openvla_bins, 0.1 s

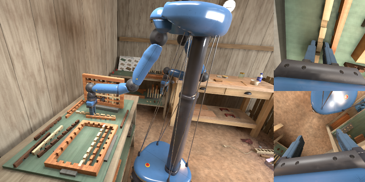R 282 7 1405, -6 92 38, -62 27 -74, 94. L -361 182 1103, -5 92 39, -14 38 -92, 24. Base. Camera 1472, 6 -92 -38

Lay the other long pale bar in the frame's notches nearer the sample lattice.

128 128 128 128 128 128 255 128 128 128 128 128 128 66 128 128 128
